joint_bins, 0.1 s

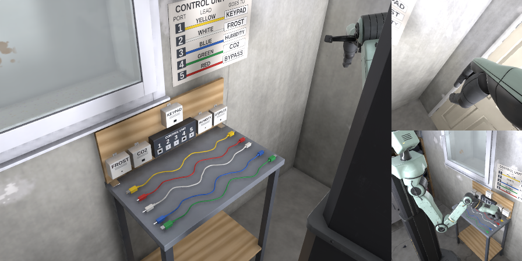R joints -47 9 136 -20 -87 13, 482 344 416, 37 16 -91, 83 37 41, 9, tips 20 36 149, 21 76 150, 8 52 89, -14 49 80. Torso joints 757. Base. Camera -575 7 834, 58 57 -58, 69 -72 -1

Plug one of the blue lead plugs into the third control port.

127 128 128 127 128 128 21 128 128 128 128 128 128 128 128 128 128 128 128 128 128 128 133
